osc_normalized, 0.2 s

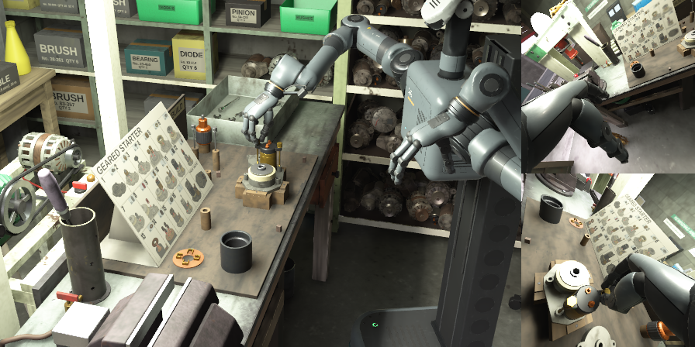R 542 -173 965, 4 1 -100, 90 43 4, 6, tips 16 35 123, 25 59 125, 6 57 124, -13 40 59. L 248 422 1176, 0 1 -100, -100 0 0, 96, tips 17 13 122, 29 -106 123, 6 -107 125, -18 -107 121. Base. Camera 676 1584 1848, -7 -87 -49, -100 8 -1

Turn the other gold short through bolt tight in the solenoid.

[0.001, 0.004, 0.000, 0.001, 0.006, -0.576, 1.00, 0.000, 0.000, 0.000, 0.000, 0.000, 0.000, 0.000, 0.000, 0.000, 0.000, 0.000, 0.000, 0.000, 0.000, 0.000, 0.000, 0.000, 0.000, -1.00, 0.000, 0.000, 0.000, 0.000, 0.000, 0.000, 0.000, 0.000, 0.000, 0.000, 0.000, 0.000, 0.000, 0.000, 0.000]
